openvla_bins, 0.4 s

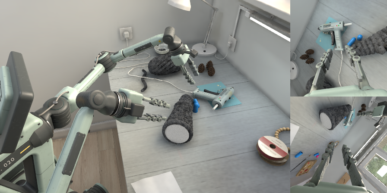R 52 46 661, 73 15 66, 27 -96 -8, 26. L 229 -94 1012, 53 65 54, -44 76 -48, 45. Camera 718, -4 -77 -64

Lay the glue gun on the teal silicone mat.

128 128 128 128 128 128 57 126 126 125 129 131 125 99
